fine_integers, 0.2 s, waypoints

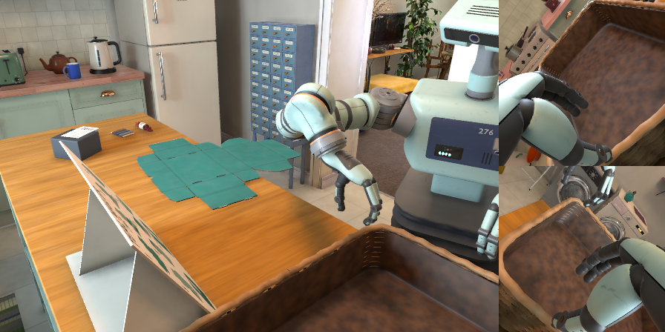R 621 -139 167, 3 8 -100, 34 94 8, 50, tips 13 8 104, 18 70 105, 3 70 105. L 603 74 167, 8 -3 -100, -94 34 -9, 49, tips 13 -9 105, 18 -70 105, 3 -70 105. Base. Camera 1210 14 522, -77 -49 -41, -53 85 -1
62088,-13866,16691,5429,30784,1294,4960,1289,807,10432,1760,7031,10530,330,7023,10504,60335,7395,16729,-17714,25361,-1135,4905,1302,-860,10468,1795,-7007,10535,323,-7042,10510,0,0,0

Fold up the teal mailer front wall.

62082,-13639,16715,5451,30770,1367,4944,1317,825,10431,1755,7053,10530,335,7034,10501,60329,7631,16696,-17759,25304,-1033,4927,1310,-833,10467,1791,-7029,10535,329,-7023,10507,-215,-2401,-205
